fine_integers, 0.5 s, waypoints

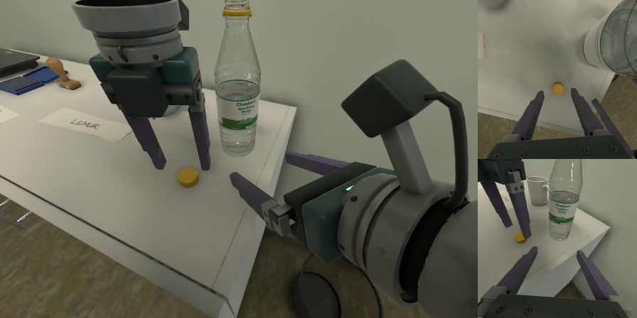R 335 57 40, 56 64 -53, 75 -66 0, 80. L 300 172 45, 0 1 -100, 36 -93 0, 55. Camera 173 31 231, 63 26 -73, 39 -92 0
33525,5663,4041,-22261,-10170,-12330,8000,30012,17161,4471,-30829,-5779,-29,5460

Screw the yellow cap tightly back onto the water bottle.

33548,5662,4014,-22258,-10174,-12332,8000,29955,16958,1582,-30857,-5739,-87,5459
